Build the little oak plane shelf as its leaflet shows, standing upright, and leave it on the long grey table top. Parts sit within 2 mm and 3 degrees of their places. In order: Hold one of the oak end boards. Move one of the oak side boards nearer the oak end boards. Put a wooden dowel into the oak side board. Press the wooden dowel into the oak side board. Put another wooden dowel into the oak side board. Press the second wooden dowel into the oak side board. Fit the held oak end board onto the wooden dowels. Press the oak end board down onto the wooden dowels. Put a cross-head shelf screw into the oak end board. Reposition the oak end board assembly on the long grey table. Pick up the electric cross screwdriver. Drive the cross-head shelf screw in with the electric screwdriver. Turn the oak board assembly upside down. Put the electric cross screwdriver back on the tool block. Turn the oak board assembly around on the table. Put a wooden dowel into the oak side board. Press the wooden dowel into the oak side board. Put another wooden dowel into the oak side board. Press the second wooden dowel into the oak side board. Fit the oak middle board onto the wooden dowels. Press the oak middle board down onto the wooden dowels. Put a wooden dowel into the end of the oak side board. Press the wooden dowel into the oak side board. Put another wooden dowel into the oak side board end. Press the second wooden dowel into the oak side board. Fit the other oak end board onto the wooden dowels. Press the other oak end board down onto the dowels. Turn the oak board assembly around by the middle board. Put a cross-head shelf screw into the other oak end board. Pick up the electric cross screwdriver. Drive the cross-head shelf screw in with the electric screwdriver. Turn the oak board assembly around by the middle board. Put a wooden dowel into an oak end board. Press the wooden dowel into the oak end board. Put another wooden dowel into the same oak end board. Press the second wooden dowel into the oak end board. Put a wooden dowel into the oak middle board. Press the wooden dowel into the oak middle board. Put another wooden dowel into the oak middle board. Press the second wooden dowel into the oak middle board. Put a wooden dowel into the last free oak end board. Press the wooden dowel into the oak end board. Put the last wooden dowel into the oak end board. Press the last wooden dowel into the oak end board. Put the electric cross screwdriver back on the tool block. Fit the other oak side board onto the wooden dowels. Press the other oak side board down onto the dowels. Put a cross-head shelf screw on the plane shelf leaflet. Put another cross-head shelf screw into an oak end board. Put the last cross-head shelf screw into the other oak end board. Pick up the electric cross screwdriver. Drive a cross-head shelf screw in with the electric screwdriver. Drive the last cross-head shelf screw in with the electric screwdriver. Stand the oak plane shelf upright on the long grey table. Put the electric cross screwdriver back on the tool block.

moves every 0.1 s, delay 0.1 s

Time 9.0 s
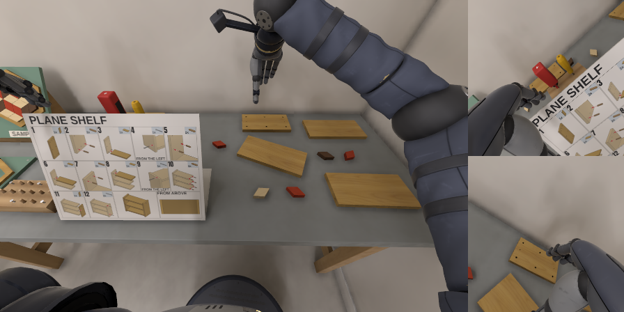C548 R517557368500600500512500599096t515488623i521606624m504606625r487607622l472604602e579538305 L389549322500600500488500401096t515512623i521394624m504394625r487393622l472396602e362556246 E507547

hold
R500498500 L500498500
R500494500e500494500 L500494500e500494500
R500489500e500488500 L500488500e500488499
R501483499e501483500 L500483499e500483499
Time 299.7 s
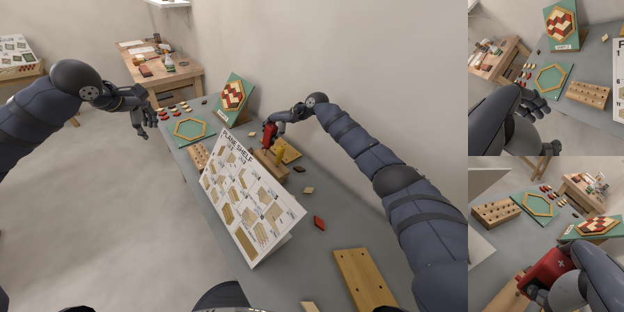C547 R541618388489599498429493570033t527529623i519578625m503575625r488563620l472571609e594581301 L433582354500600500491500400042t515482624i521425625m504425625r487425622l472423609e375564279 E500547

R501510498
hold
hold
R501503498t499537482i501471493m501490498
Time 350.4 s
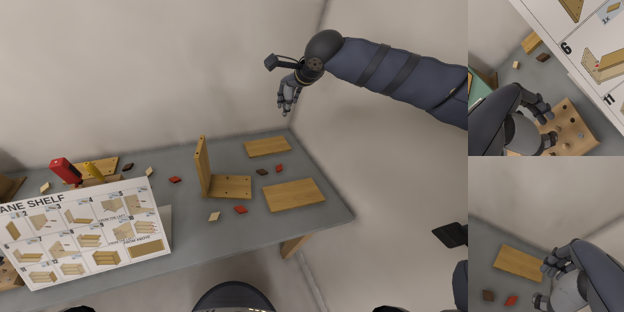C547 R541574373500600500497500600031t515523624i521570626m504570625r487570621l472572610e606536298 L319648271500600500517500401016t515468625i523438626m506438625r490460566l479461559e369562199 E500547

hold
hold
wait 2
L500506500
L500513500
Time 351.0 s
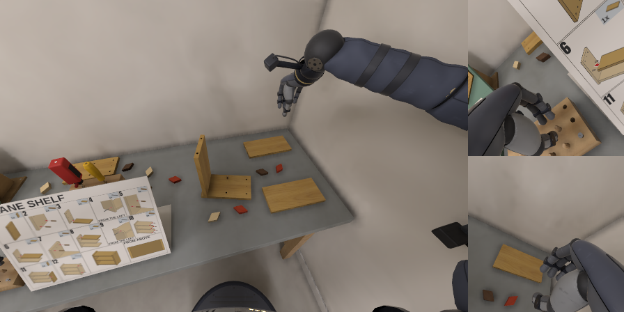C547 R541574373500600500497500600031t515523624i521570626m504570625r487570621l472572610e605536298 L319648271500600500517500401016t515468625i523438626m506438625r490460566l479461559e369562199 E500547

L500515500
L500514500
L500509499
hold
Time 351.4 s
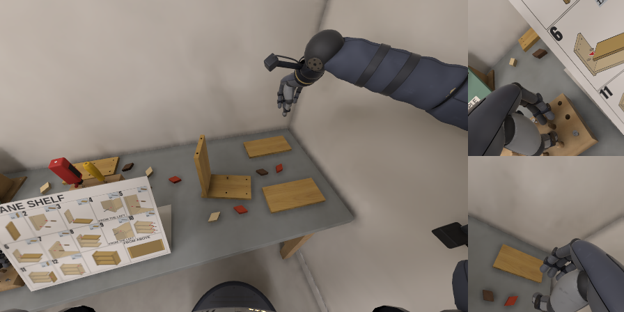C547 R541574373500600500497500600031t515523624i521570626m504570625r487570621l472572610e606536298 L319654271500600500517500401016t515468625i523438626m506438625r490460566l479461559e369566200 E500547

hold
hold
L500501500
Lt501496500i500504500m500502501
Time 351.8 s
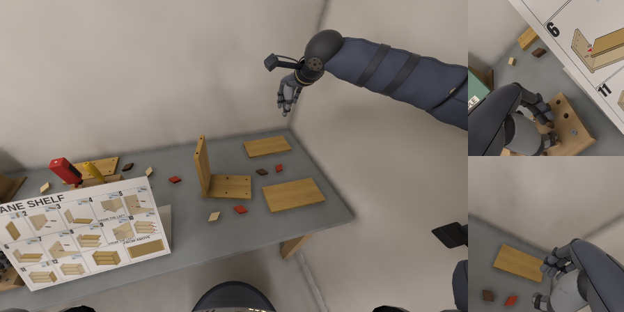C547 R541574373500600500497500600031t515523624i521570626m504570625r487570621l472572610e605536298 L319654271500600500517500401015t515468624i523438626m506438625r490460566l479461559e369566201 E500547

Lt500495500i500505500m500504501
Lt500494500i500506500m500505500
Lt500494500i500506500m500506500
Lt500494500i500506500m500506500
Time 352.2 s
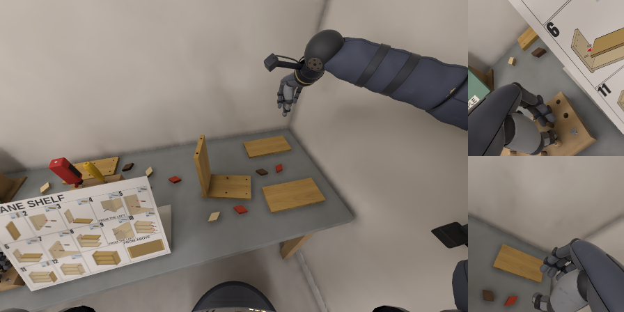C547 R541574373500600500497500600031t515523624i521570626m504570625r487570621l472572610e605536298 L319654271500600500517500401008t515465625i523442626m506441626r490460566l479461559e369566201 E500547

Lt500493500i500506500m500506500
Lt501495498i500502499m500502499
Li500501499r500500499l500500499
Li499501499r500499498
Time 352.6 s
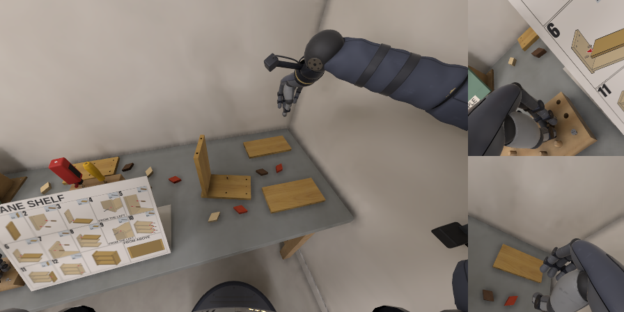C547 R541574373500600500497500600031t515523624i521570626m504570625r487570621l472572610e605536298 L319654271500600500517500401000t515462626i524447626m506447626r490460566l479461559e369566201 E500547

Li500499499l500500498
hold
hold
L500496500
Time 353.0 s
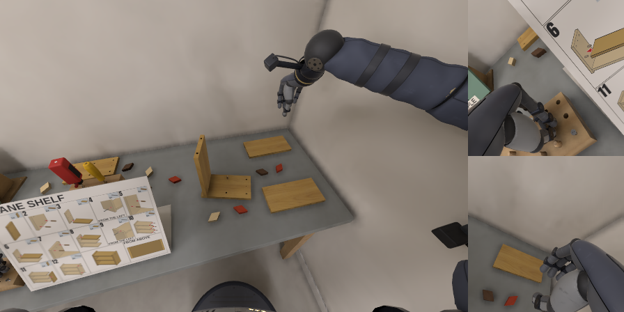C547 R541574373500600500497500600031t515523624i521570626m504570625r487570621l472572610e605536298 L319654271500600500517500401000t514462624i523450625m506446625r490459564l479461558e369566201 E500547

L500492500
L500490500i501497500r500500499
L500489500i501497500
L500486502
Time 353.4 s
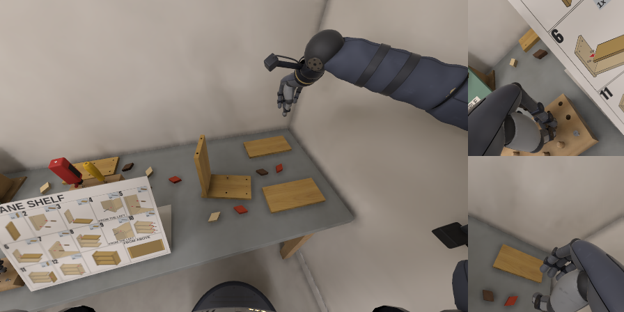C547 R541574373500600500497500600031t515523624i521570626m504570625r487570621l472572610e606536298 L319652271500600500517500401000t515462624i523451625m506446625r490459564l479461557e369564200 E500547

L500481507500503499500i500497500
L501474519500509500500
L501468530500513500500
L501465537500515500500
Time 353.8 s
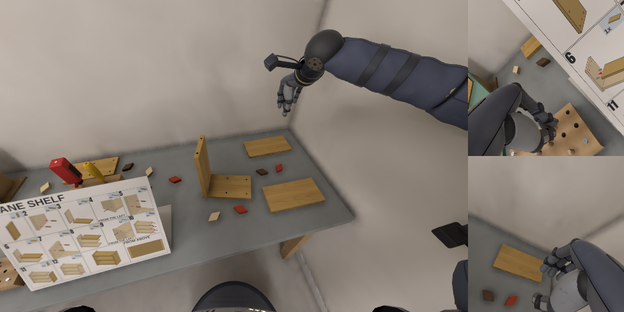C547 R541574373500600500497500600031t515523624i521570626m504570625r487570621l472572610e605536298 L319643275500600500511500401000t515462624i523451625m506446625r490459563l479461557e368561201 E500547

L500463538500517500500
L500463538500517500500
L501462539500517500500
L501462539500517500500
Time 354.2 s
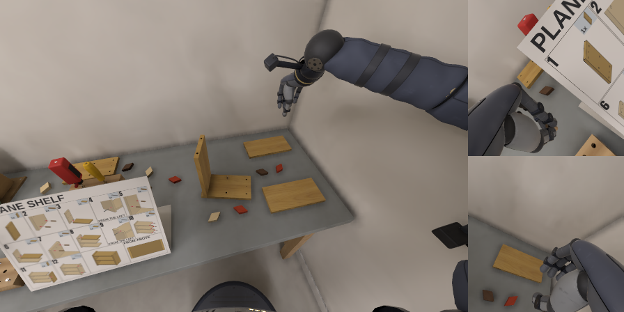C547 R541574373500600500497500600031t515523624i521570626m504570625r487570621l472572610e605536298 L319627292500600500486500401000t515462624i523451625m506446625r490459563l479461557e364558212 E500547

L501463538500517500500
L502463538500517500500
L505463539500516500500
L513466538500514500500
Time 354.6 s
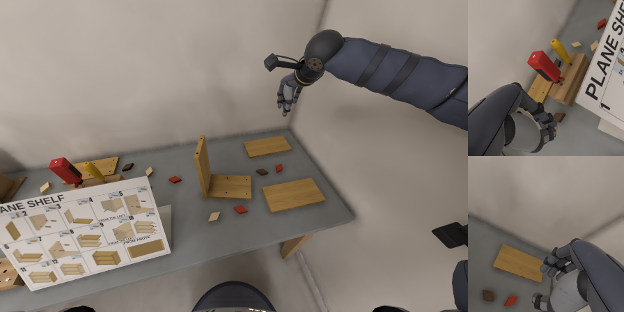C547 R541574373500600500497500600031t515523624i521570626m504570625r487570621l472572610e606536298 L320611309500600500460500408000t515462624i523451625m506446625r490459563l479461557e361554232 E500547

L523470535499512500500
L534478529499508500500
L543485524
L548490518
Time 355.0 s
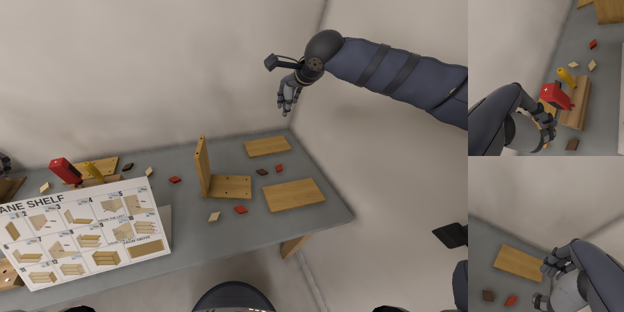C547 R541575373500600500497500600031t515523624i521570626m504570625r487570621l472572610e605536297 L329598324500600500444500417000t515462624i523451625m506446625r490459563l479461557e362550245 E500547

L550494515
L551496515501498500500
L552497516
L552497515500498499500
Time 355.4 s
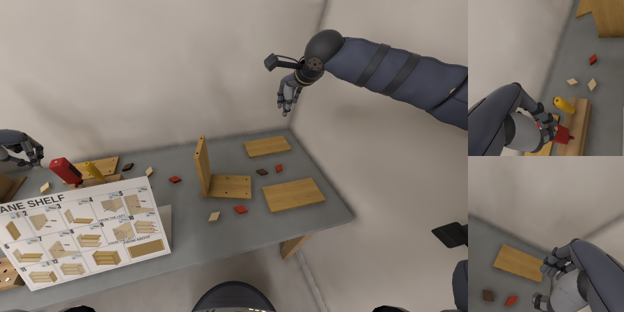C547 R541574373500600500497500600031t515523624i521570626m504570625r487570621l472572610e606536298 L351595332499600500445500416000t515462624i523451625m506446625r490459563l479461557e361552240 E500547

L552496515
L551496514500498500500
L551496514
L552496515500499499500
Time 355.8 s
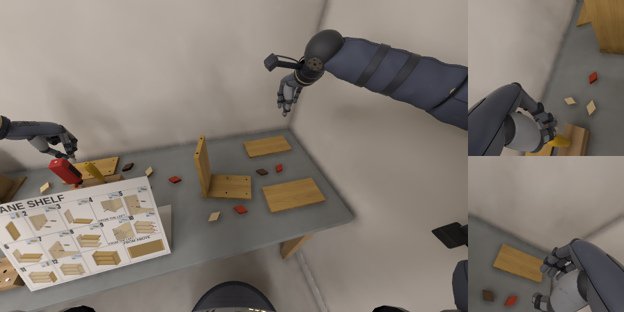C547 R541574373500600500497500600031t515523624i521570626m504570625r487570621l472572610e605536298 L374593339499600500448499415000t515462624i523451625m506446625r490459563l479461557e361551242 E500547

Re500501500 L552496515500498499500e503491518
L551496515
L551495515501498500500
L552497514
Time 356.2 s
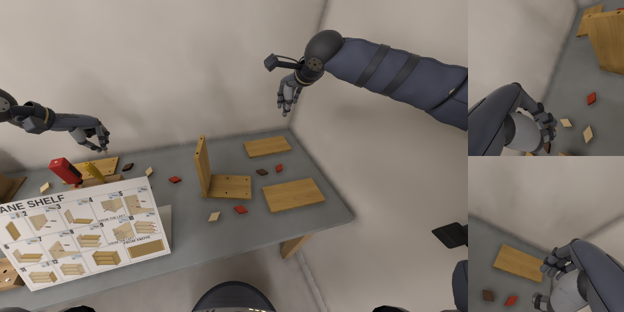C547 R541575373500600500497500600031t515523624i521570626m504570625r487570621l472572610e605536298 L397591346500600500450500414000t515462624i523451625m506446625r490459563l479461557e362548250 E500547

L551496515500498500500
L551496515e512486532
L552496515501498499500
L552496515
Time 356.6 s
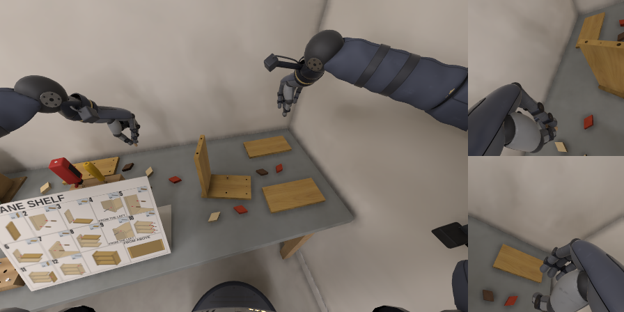C547 R541574373500600500497500600031t515523624i521570626m504570625r487570621l472572610e606536298 L420590352500600499452499412000t515462624i523451625m506446625r490459563l479461557e367543264 E500547

L551496515500498500500
L551496515500498500500
L551496515500498500500e528486536
L551497514500498500500e531486535
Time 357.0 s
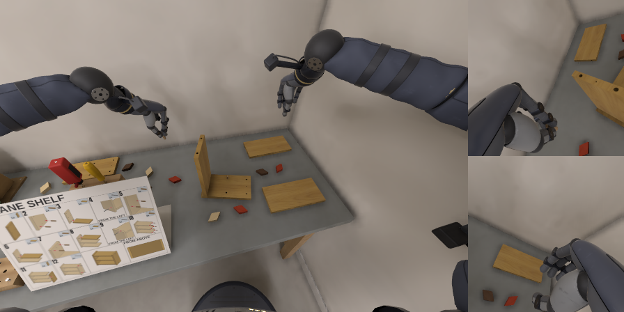C547 R541574373500600500497500600031t515523624i521570626m504570625r487570621l472572610e605536298 L443588359500600500454500411000t515462624i523451625m506446625r490459563l479461557e376538280 E500547

L552497513501498500500e533488533
L552502510501496500500e535490531
L552506506500493500500e536494529
L551513500500490499500e538496527
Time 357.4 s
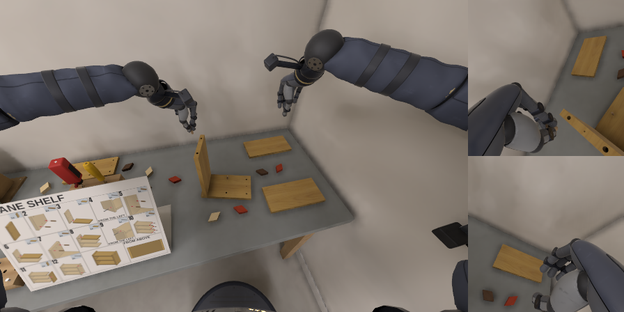C547 R541574373500600500497500600031t515523624i521570626m504570625r487570621l472572610e605536298 L466587365499600500458500409000t515462624i523451625m506446625r490459563l479461557e391532295 E500547

L548519495501488500500
L543527490501487500500
L536534487500487500500
L524542485500488500500
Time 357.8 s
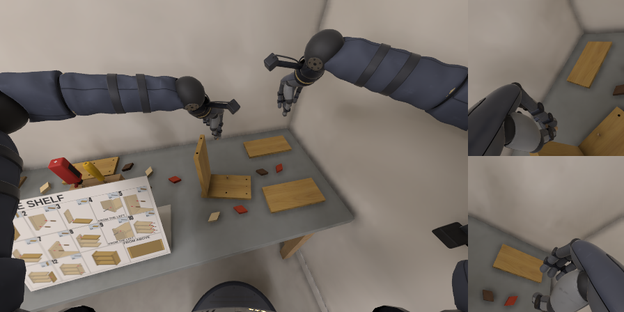C547 R541574373500600500497500600031t515523624i521570626m504570625r487570621l472572610e605536298 L487596363500600500474500403000t515462624i523451625m506446625r490459563l479461557e408532306 E500547

L512548484501489499500e517520511
L502550484500491499500e511523508
L497550484500492500500e507526506
L496551483500493500500e507530505
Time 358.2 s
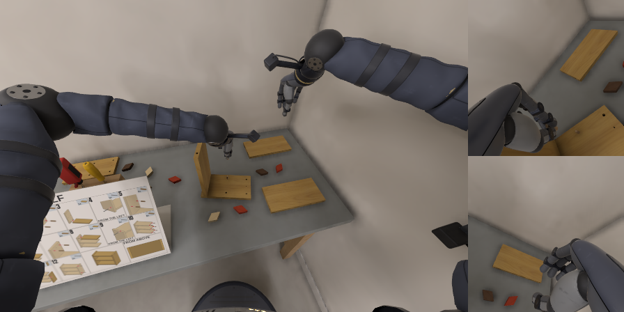C547 R541574373500600500497500600031t515523624i521570626m504570625r487570621l472572610e605536298 L494616356500600500491500400000t515462624i523451625m506446625r490459563l479461557e417541311 E500547

L497551483500493500500e507532504
L497551484500492500500e510532503
L497550485500493500500
L497544488501495500500
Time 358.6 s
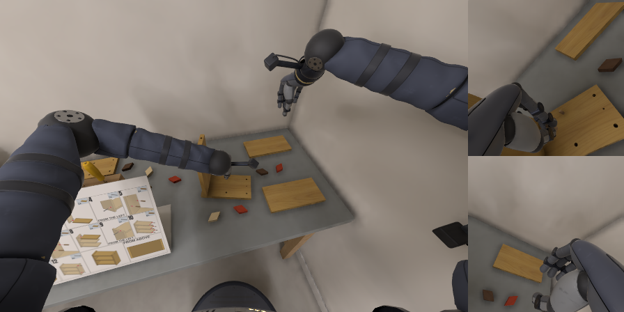C547 R541574373500600500497500600031t515523624i521570626m504570625r487570621l472572610e605536298 L492639349500600500502500400000t515462624i523451625m506446625r490459563l479461557e420555313 E500547

L497536491500496500500
L499520495500498500500
hold
L500500500
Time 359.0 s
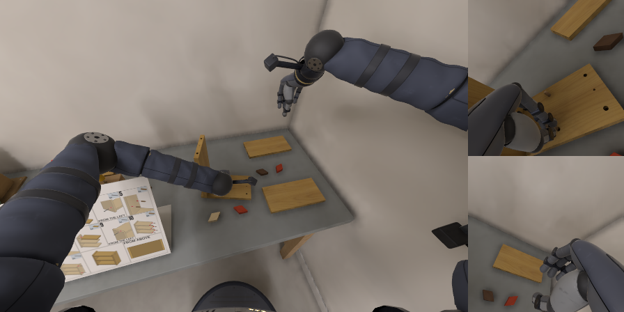C547 R541575373500600500497500600031t515523624i521570626m504570625r487570621l472572610e606536298 L491654345500600500508500400000t515462624i523451625m506446625r490459563l479461557e423566313 E500547

hold
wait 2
L499499500
hold
hold
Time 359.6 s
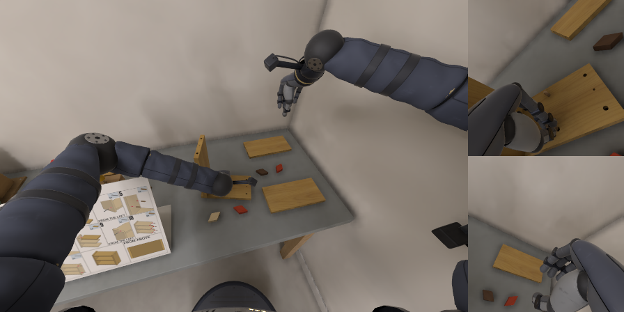C547 R541575373500600500497500600031t515523624i521570626m504570625r487570621l472572610e605536298 L491654345500600500508500400000t515462624i523451625m506446625r490459563l479461557e423566313 E500547

hold
L499502500
L499503500
hold
hold
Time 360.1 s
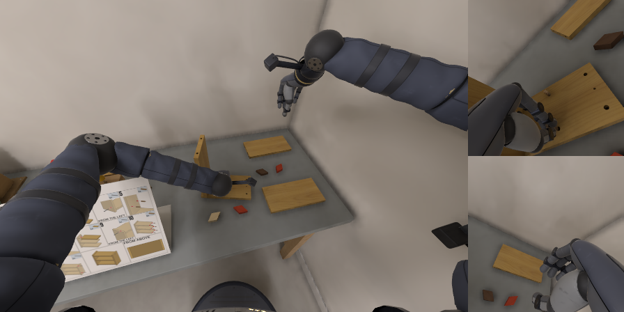C547 R541574373500600500497500600031t515523624i521570626m504570625r487570621l472572610e605536298 L491655345500600500508500400000t515462624i523451625m506446625r490459563l479461557e423567313 E500547

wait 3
L501500499
Le502497501
hold
hold
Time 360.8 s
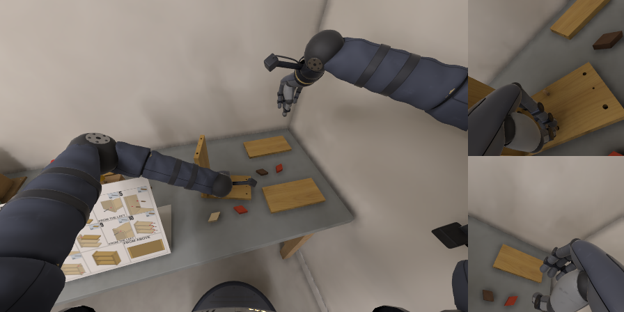C547 R541575373500600500497500600031t515523624i521570626m504570625r487570621l472572610e605536298 L491655345500600500508500400000t515462624i523451625m506446625r490459563l479461557e423567313 E500547

hold
L499500501
hold
L500501500
L500503500
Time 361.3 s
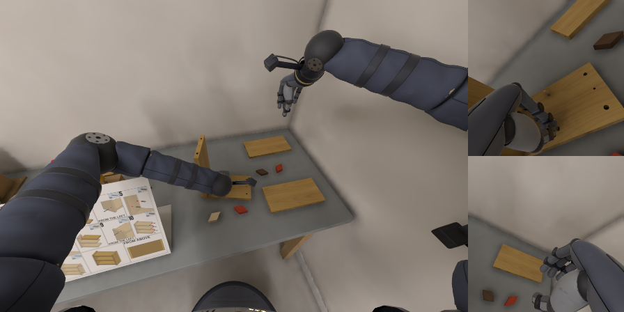C547 R541575373500600500497500600031t515523624i521570626m504570625r487570621l472572610e605536298 L491655345500600500508500400000t515462624i523451625m506446625r490459563l479461557e423566313 E500547

L500503500
L500503500
hold
L500501500
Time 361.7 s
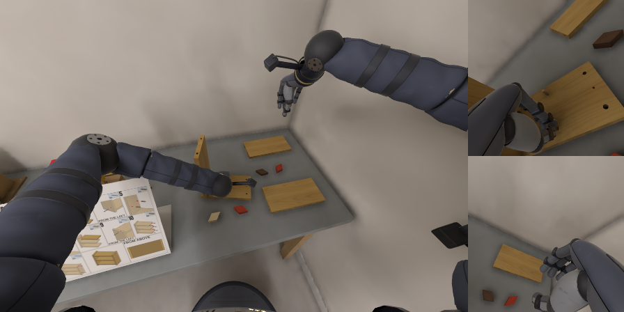C547 R541575373500600500497500600031t515523624i521570626m504570625r487570621l472572610e605536298 L491656345500600500508500400000t515462624i523451625m506446625r490459563l479461557e423567313 E500547

L500502500
hold
L499502500
hold
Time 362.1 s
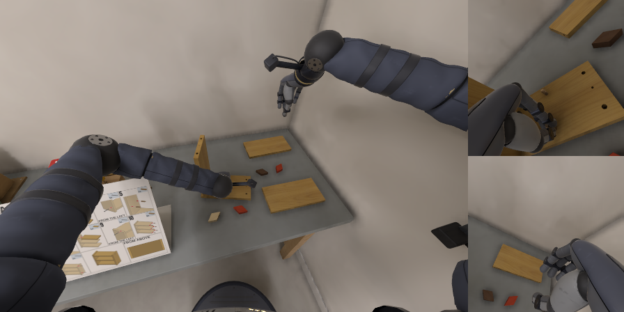C547 R541575373500600500497500600031t515523624i521570626m504570625r487570621l472572610e605536298 L491657345500600500508500400000t515462624i523451625m506446625r490459563l479461557e424568313 E500547

hold
hold
Lt500498500i501498501
Lt499500500i500499500m500501500
Lt500502500i500498500m500498500
